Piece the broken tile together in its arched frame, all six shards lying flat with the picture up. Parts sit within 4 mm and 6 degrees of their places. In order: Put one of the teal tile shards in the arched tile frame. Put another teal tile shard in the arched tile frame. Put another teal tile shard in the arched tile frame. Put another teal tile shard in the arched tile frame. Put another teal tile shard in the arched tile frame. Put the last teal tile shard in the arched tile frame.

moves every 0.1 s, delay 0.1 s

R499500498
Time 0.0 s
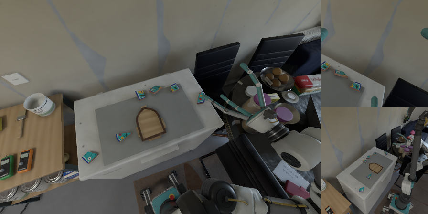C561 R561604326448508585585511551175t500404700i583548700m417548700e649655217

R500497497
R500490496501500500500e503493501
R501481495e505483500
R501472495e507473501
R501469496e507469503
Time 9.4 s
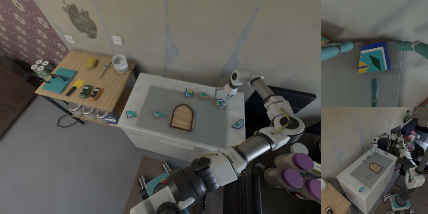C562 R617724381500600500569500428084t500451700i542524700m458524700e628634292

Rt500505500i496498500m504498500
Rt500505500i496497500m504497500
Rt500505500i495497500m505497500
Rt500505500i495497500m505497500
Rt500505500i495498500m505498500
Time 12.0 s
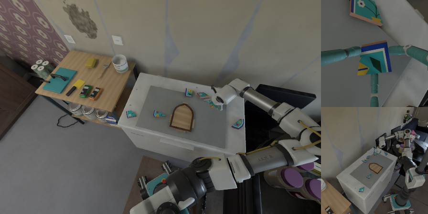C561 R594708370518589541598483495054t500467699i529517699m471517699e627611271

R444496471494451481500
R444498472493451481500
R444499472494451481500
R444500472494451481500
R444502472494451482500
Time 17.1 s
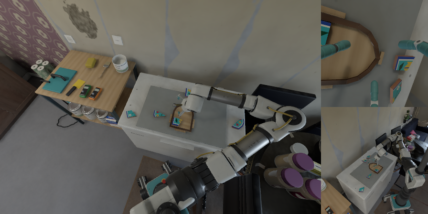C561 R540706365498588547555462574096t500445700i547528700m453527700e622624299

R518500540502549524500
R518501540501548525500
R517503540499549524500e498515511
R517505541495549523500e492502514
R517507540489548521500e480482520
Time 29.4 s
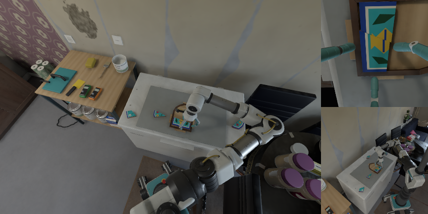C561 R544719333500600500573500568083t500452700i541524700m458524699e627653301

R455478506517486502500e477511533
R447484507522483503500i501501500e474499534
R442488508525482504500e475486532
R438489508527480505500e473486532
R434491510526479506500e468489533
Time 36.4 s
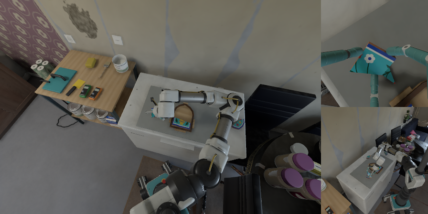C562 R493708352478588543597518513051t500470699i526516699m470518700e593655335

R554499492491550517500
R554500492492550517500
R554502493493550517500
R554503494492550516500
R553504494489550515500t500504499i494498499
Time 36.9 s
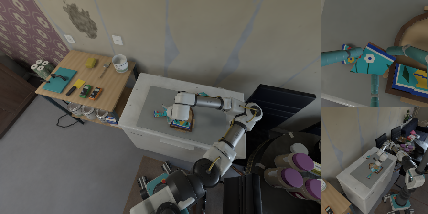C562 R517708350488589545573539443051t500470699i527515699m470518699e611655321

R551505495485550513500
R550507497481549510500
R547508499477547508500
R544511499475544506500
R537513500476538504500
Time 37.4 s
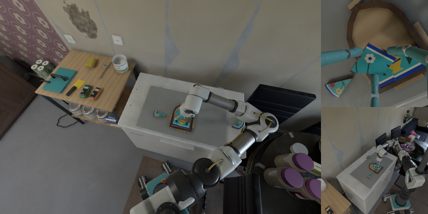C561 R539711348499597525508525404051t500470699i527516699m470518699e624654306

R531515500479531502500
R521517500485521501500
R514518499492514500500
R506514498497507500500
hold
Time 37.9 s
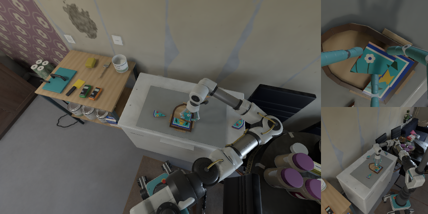C562 R550718346500600500470500405051t500470699i527516699m470518699e626654302

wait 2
R500500499
hold
R500501500500499501500
R501502501499496502500
R501505501499496502500
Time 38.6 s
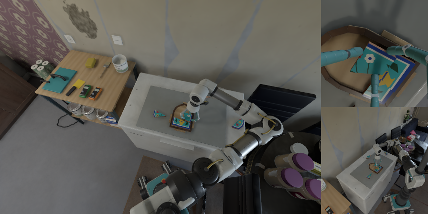C562 R551719346500600500469500405051t500470699i527516699m470518699e627654301

R501507500
R500508498
R499507497
R499505497
R499505497500500499500t500503500i493499499m507495498
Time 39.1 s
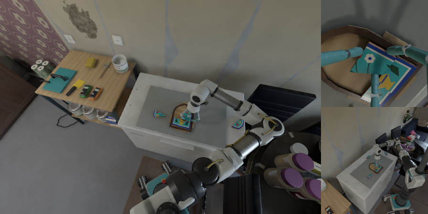C562 R551722346498600499473499404051t500470699i527516699m470518699e627654300

hold
R500503497500499498500
R500502497
R500501497500500499500
hold
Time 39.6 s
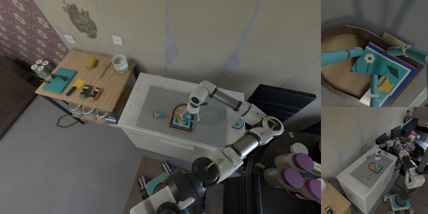C562 R551723346500600499473499404051t500470699i526516699m469517699e627654301

hold
hold
R499501499t500502499i497499499m504498499
R499502499t500501500i500500501m500500501
Rt500499500i501501500m499500500
Rt500498500i502501500m499501500
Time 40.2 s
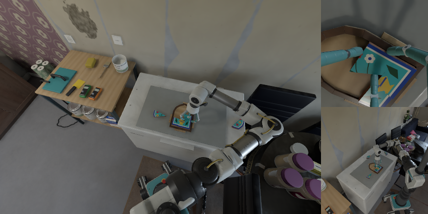C561 R551724346500600499473499404053t500469699i527517700m468518700e627654301

Rt500497500m499501499
R500499499t500497500i503502500m498501500
R501491500t500491500i510505500m493504500
R502481502t500486500i516508500m489507500
R505475506505500500500t500483500i516508500m486509500
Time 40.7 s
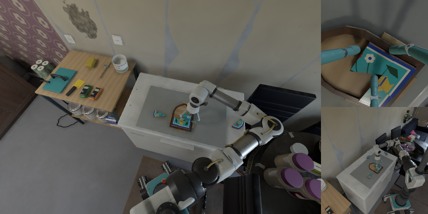C562 R551722346500600499473499404067t500461699i533520699m463521700e627654301

R508474510512500499500t500485500i513507500m487508500
R512477514520500498500m493504500e513497479
R514481517526499497500m499501500
R516486522529499496500
R520489528528499495500m501499500
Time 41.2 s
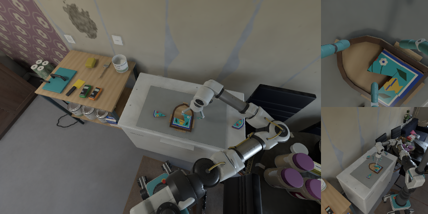C561 R555713352502598518473518405101t500444699i549528699m449529700e630653295

R526491539523500495500m501499500
R532492550516500495500
R536496559509500495500
R538500562504500496500
R537505561496500498500
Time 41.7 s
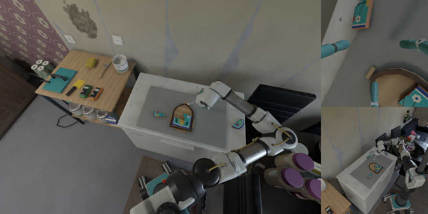C561 R569708375509588547477548415100t500444699i549528699m451528700e633652288

R534507556489500500500
R528508547481500502500
R522508537475500504500
R516508528472500506500
R512508523471500507500
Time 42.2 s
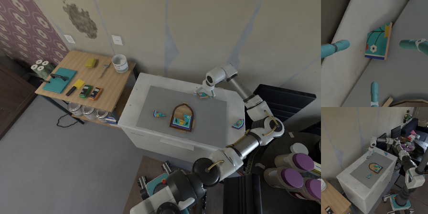C561 R582712395507597525476526406100t500444699i549528699m451528700e627654301

R509509519471500508500e456505554
R508510516472500507500e449505555
R507510513475500506500e447503550
R505511509478500505500e446502544
R503514504485501504500
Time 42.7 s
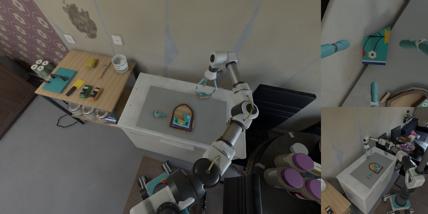C562 R585716400495598483477482404100t500444699i549528699m451528700e608657323

R502515500491501502500
R501512498
hold
hold
hold
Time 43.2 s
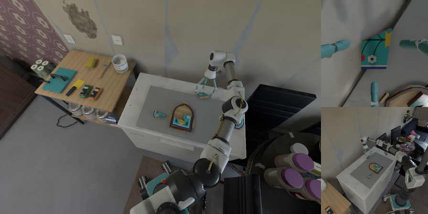C562 R586720400492596472476470407100t500444699i549528699m451528700e598658331

hold
R500505495t500503500i497498500m502499500
R499509493t500505500i495497500m504498500
R499512492t500505500m504498500
R499512493t500505500i496497500m504498500
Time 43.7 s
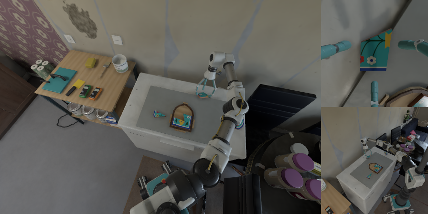C562 R585722400492596472476471407093t500447699i546526699m453527700e599659330

R499510494t500505500i496497500m504497500
R498508496t500505500i496498500m504497500
R499505497t500505500i495498500m504497500
Rt500505500i496498500m504498500
Rt500505500i496497500m505498500
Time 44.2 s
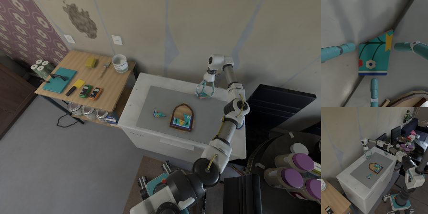C562 R585726398492596472476471407079t500455699i539523699m459523700e601660329

Rt500505500i496497500m505498500
Rt500505500i496498500m504498500
Rt500505500i496498500m504497500
Rt500505500i496498500m504497500
Rt500499500i496498500m504497500
Rt500503499m503498499
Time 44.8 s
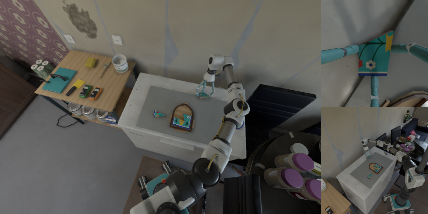C562 R585726398492596472476471407065t500462700i534520699m466520700e601660329

Rt500506499i494496499m506496499
Ri496497499m505497499
Ri495496499m505497499
Rt500506499
hold
R499499498
R499498499
R499493500
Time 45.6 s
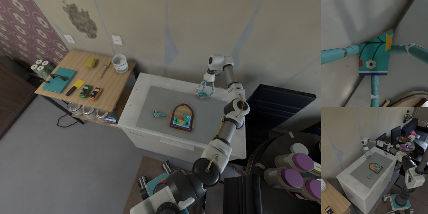C562 R585726398492596472476471407062t500463699i532519700m467519699e601660329

R500487501
R498480499503500499500t500505499i496495499m504496499
R494474495507501498500
R490474490514503496500
R487477485521504494500
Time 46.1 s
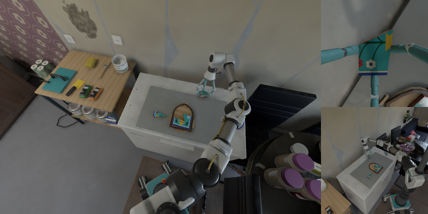C562 R585721399493597475476474407062t500463699i533519700m467519699e602658327

R485482482527504493500
R483485479530504493500
R481487477531505494500
R478489474531505495500
R472490469530507497500
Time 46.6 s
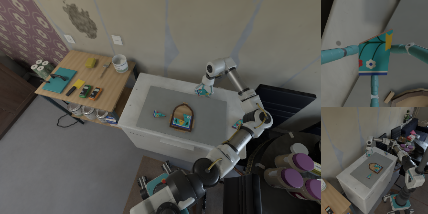C562 R580713396502600508470509405062t500463699i533519700m468519699e621655309

R465490463529508500500
R456490457523510504500
R449491452513512509500
R444494448505513513500
R443499447500514515500
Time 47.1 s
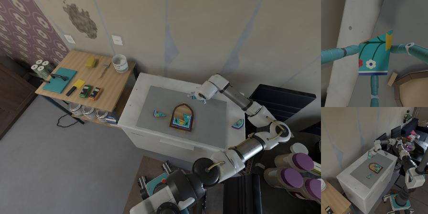C561 R565708383508587549457547423062t500463699i533519700m468519699e630652295

R445503449493514514500i496495499m503496500
R449506454485513513500
R456510463477511510500
R464512472472510506500
R472513479471508503500e471507538
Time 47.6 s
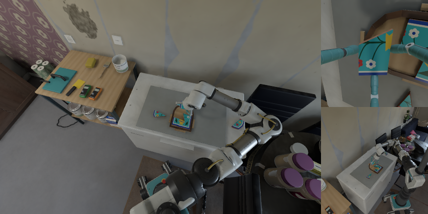C561 R542709362499593537435528429062t500463699i533518700m467519700e625654305

R478514485473506500500e473506533
R485516490479504499500
R490519493487502499500
R494517495
R497511496498501500500
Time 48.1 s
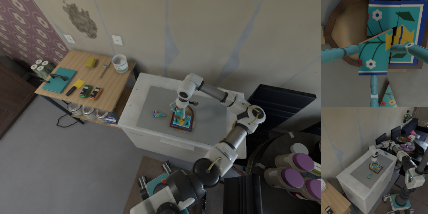C562 R533716353500600502428501430062t500463699i533518700m467519700e614657318

hold
hold
hold
R500500499
R500501499
R500505499
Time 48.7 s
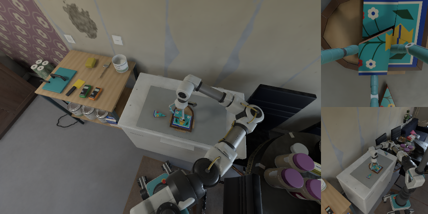C562 R532719352500600500428500431062t500463699i533518700m467519700e614658318

R500508499499501500500
R500508497
R501505496500500500500
R502502494500499500500
R503500494500498500500m502496499
